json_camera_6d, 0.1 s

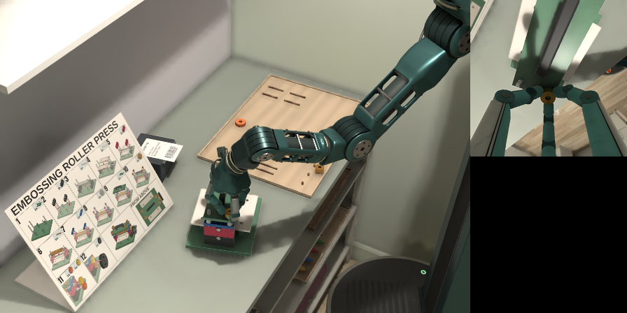R -12 136 1643, -1 76 65, 96 18 -21, 20, tips 0 -19 151, 15 9 151, -16 9 151. Base. Camera 1303, 1 -76 -65
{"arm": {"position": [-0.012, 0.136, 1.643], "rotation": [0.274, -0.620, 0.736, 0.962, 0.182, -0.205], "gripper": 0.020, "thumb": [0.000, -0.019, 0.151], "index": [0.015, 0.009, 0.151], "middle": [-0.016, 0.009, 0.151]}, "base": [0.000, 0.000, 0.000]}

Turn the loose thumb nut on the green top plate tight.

{"arm": {"position": [-0.013, 0.136, 1.643], "rotation": [0.681, -0.468, 0.564, 0.732, 0.444, -0.516], "gripper": 0.005, "thumb": [0.000, -0.011, 0.147], "index": [0.003, 0.002, 0.144], "middle": [-0.003, 0.001, 0.144]}, "base": [0.000, 0.000, 0.000]}
